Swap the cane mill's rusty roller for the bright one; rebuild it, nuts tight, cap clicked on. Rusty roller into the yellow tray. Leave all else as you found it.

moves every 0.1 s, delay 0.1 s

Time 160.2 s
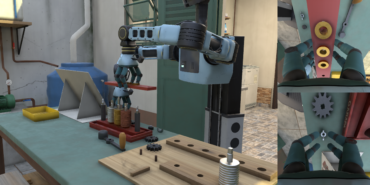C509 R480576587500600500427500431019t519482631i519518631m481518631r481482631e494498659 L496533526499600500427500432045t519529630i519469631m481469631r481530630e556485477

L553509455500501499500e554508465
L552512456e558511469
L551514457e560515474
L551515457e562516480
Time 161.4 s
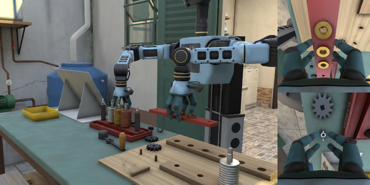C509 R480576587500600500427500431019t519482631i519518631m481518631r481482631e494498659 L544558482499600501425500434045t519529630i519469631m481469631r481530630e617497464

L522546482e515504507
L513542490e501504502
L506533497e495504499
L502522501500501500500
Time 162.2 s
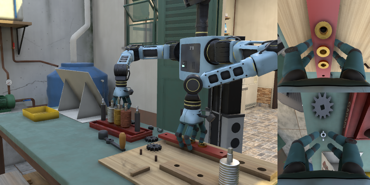C509 R480576587500600500427500431019t519482631i519518631m481518631r481482631e494498659 L551581475500600501424501435045t519529630i519469631m481469631r481530630e623499466

hold
L501500501t500481495i500531490m500531490r500470490
Lt500501500i500501500m500501500r500501500
Lt500502500i500498500m500498500r500502500
L501498501t500503500i500496500m500496500r500503500
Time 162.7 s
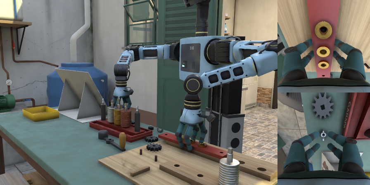C509 R480576587500600500427500431019t519482631i519518631m481518631r481482631e494498659 L552581475500600501424500435048t519531630i519467631m481467631r481532631e623499466

L501489501t500507500i500492500m500492500r500508500
L499477502t500509501i500492500m500492500r500509500
L493464508501500501500t500506501i500496500m500496500r500506500
L485458515502500503500r500502500
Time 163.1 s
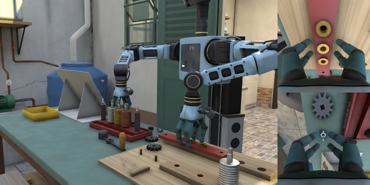C509 R480576587500600500427500431019t519482631i519518631m481518631r481482631e494498659 L551576476500600501424500435064t519539631i519460631m481460631r481539631e624499466

L474460525504499504500
L465465531506499505500
L459472537507499505500
L457478539507499506500
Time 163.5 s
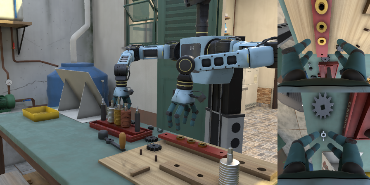C509 R480576587500600500427500431019t519482631i519518631m481518631r481482631e494498659 L541562484495600505425500434065t519541631i519460631m481460631r481540631e620498465

L456483540508499507500
L456485540508499507500
Re499500500 L456487541509499508500e456493496
L455489541509499508500
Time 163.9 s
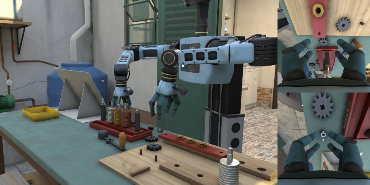C509 R480576587500600500427500431019t519482631i519518631m481518631r481482631e494498659 L526556498487598514426500433065t519541631i519460631m481460631r481540631e605497462

L455491542508499508500
L454493542508499508500
L454494542507499508500
L455495541507499507500
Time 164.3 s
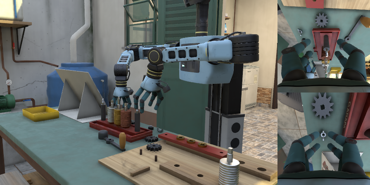C509 R480576587500600500427500431019t519482631i519518631m481518631r481482631e494498659 L507553514478594524427500432065t519541631i519460631m481460631r481540631e585495462

L459495538506499506500e457499512
L463497534505500505500e463498512
L470498527504500504500
L477499521502500503500
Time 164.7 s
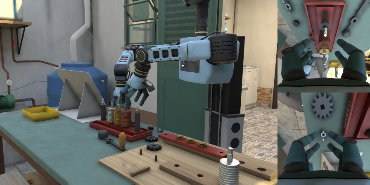C509 R480576587500600500427500431019t519482631i519518631m481518631r481482631e494498659 L494552525473592529427501432065t519541631i519460631m481460631r481540631e574494466

L487499512
L495499506
hold
hold
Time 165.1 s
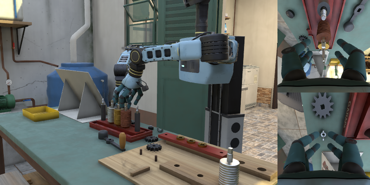C509 R480576587500600500427500431019t519482631i519518631m481518631r481482631e494498659 L489551530472591530427500432065t519541631i519460631m481460631r481540631e567494468

hold
L501510501t500495500i500505500m500505500r500495500
L500521501501499501500
L500528501t500495500i500505500m500505500r500495500
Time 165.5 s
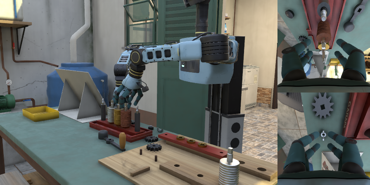C509 R480576587500600500427500431019t519482631i519518631m481518631r481482631e494498659 L489553530471591531427500432061t519538631i519462631m481462631r481538631e567495468

L501529500t500495500i500508500m500508500r500492500
L502525500t500485497i500523495m500523495r500476495
L502520501t499500500i500501500m500500501r500500501
L501511501t500504501i500494501m500494501r500506501
